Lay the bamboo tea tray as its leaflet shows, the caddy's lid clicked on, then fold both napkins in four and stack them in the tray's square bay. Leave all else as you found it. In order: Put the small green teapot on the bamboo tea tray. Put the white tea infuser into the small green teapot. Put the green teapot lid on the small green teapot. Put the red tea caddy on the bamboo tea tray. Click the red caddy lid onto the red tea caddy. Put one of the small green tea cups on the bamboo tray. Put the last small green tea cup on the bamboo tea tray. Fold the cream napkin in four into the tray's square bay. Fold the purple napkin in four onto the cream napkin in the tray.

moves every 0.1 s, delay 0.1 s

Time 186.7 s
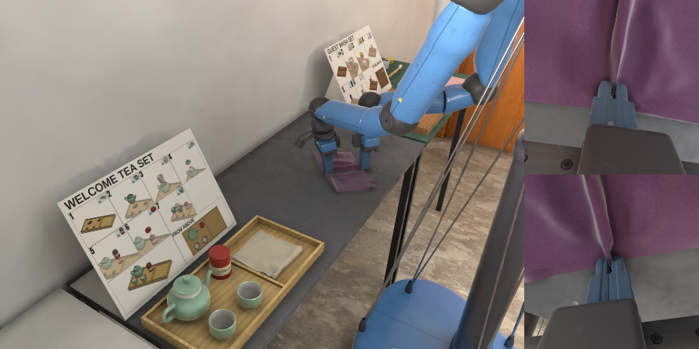C533 R585717599503600500481500598003e661641589 L555717593519598504519501402003e585635527

R501488501 L500489500
R500474500500500501500 L500475500
R501462499501500501506 L500462500500500500506
R501454499501500502500 L501454499
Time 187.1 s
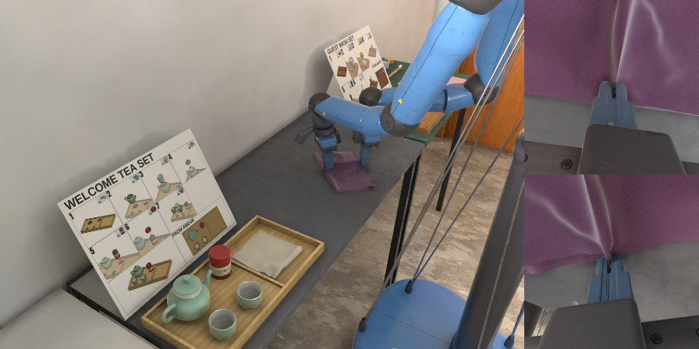C533 R585709600502600501481500598002e664641589 L555709594519598504519500402003e587636525

R499450500500500502500 L500450499500499500500
R492450503500496501500 L493451498500495500500
R483454507500491501500 L486456497499491500500
R474467510499486501500 L479468496499487500500
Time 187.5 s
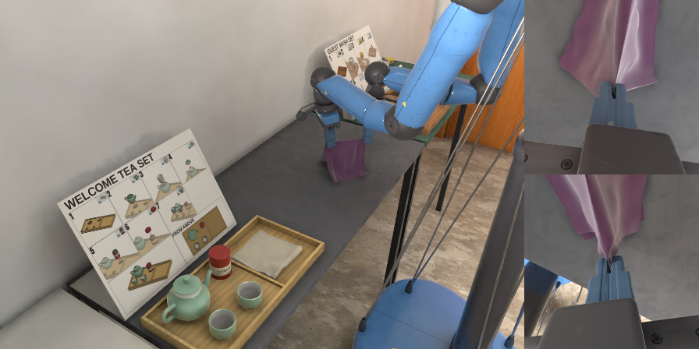C533 R582685601498600501475498597003e661641589 L552685593517598505526501403003e587636524

R468481512499483501500 L474481495499484500500
R466489512499482501500 L473489494500482500500
R466491511500482501500 L474492494500482501500
R465492511500482501500 L475492494499482501500
